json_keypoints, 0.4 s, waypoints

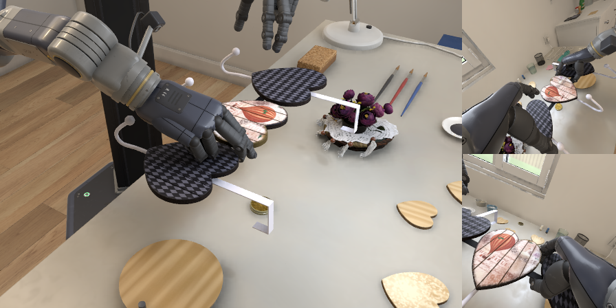R 621 118 154, -6 39 -92, 68 69 25, 41, tips 15 26 123, 22 92 128, 7 72 124, -11 42 56, -22 42 51. L 444 216 250, 18 -24 -95, -97 -21 -13, 96, tips 15 13 123, 24 -106 124, 6 -107 125, -10 -40 66, -21 -40 59. Camera 1170 -1 585, -77 19 -61, 23 97 1
{"right": {"points": [628.6, 71.2, 263.9, 600.4, 97.4, 146.2, 642.3, 139.6, 161.5], "thumb": [15.2, 26.0, 122.6], "index": [22.0, 92.5, 127.6], "middle": [7.5, 72.3, 124.5], "ring": [-10.5, 42.4, 55.9], "little": [-21.9, 41.8, 50.9]}, "left": {"points": [422.7, 245.2, 364.9, 387.9, 204.1, 243.0, 500.3, 228.6, 257.8], "thumb": [15.4, 12.5, 122.9], "index": [24.1, -106.0, 124.2], "middle": [6.4, -106.7, 125.1], "ring": [-9.7, -40.1, 65.7], "little": [-21.2, -39.5, 59.1]}}

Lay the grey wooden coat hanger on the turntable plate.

{"right": {"points": [629.8, 70.3, 265.3, 606.4, 102.1, 149.7, 637.9, 133.7, 161.2], "thumb": [17.2, 46.2, 117.3], "index": [25.5, 86.2, 128.6], "middle": [6.1, 60.3, 120.8], "ring": [-10.7, 42.6, 55.6], "little": [-21.1, 40.9, 51.7]}, "left": {"points": [415.4, 246.5, 367.2, 380.2, 205.6, 245.4, 492.7, 229.9, 259.9], "thumb": [15.5, 12.5, 123.0], "index": [23.9, -105.5, 124.8], "middle": [6.3, -107.0, 125.3], "ring": [-9.8, -40.3, 65.4], "little": [-21.7, -39.6, 58.5]}}
